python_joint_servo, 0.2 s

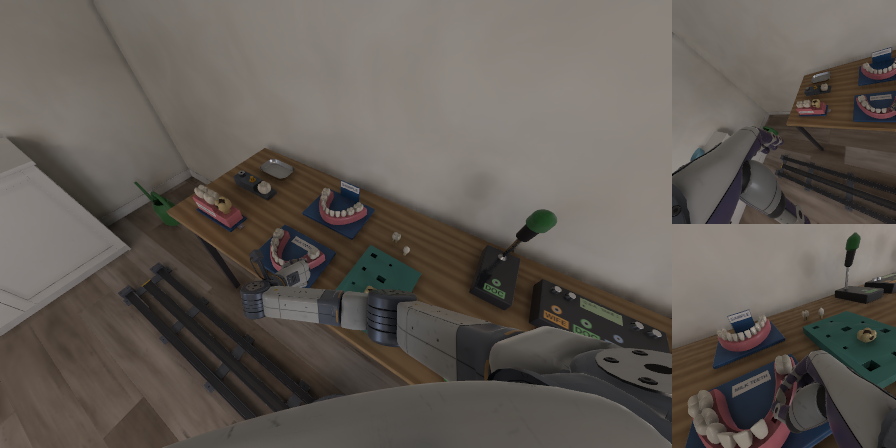R joints 36 -8 -78 60 -20 -99 171, 554 38 67, 73 6 -68, 9 -100 0, 4, tips 15 33 124, 16 59 125, 7 44 65, -10 42 57, -22 41 52. L joints -26 76 69 123 87 -97 20, 372 457 498, 0 0 -100, -100 0 0, 96, tips 15 12 123, 21 -106 124, 4 -106 125, -13 -107 122, -28 -104 102. Torso joints 797. Base. Head -11 50. Camera 126 -15 744, 64 -12 -76, -19 -98 0
right.servo_j([0.622, -0.147, -1.368, 1.045, -0.348, -1.733, 2.988])
right.gripper.move(0.004)
right.move_thumb(0.015, 0.033, 0.124)
right.move_index(0.016, 0.059, 0.125)
right.move_middle(0.007, 0.044, 0.065)
right.move_ring(-0.010, 0.042, 0.057)
right.move_little(-0.022, 0.041, 0.052)
left.servo_j([-0.462, 1.327, 1.206, 2.139, 1.527, -1.701, 0.341])
left.gripper.move(0.096)
left.move_thumb(0.015, 0.012, 0.123)
left.move_index(0.021, -0.106, 0.124)
left.move_middle(0.004, -0.106, 0.125)
left.move_ring(-0.013, -0.107, 0.122)
left.move_little(-0.028, -0.104, 0.102)
torso.move(0.797)
base.move(0.000, 0.000, 0.000)
head.move(-0.193, 0.867)

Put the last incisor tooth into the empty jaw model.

right.gripper.move(0.000)
right.move_thumb(0.015, 0.035, 0.124)
right.move_index(0.016, 0.058, 0.125)
right.move_middle(0.007, 0.044, 0.066)
right.move_ring(-0.011, 0.042, 0.057)
right.move_little(-0.021, 0.041, 0.052)
base.move(0.000, 0.000, 0.001)
head.move(-0.192, 0.866)
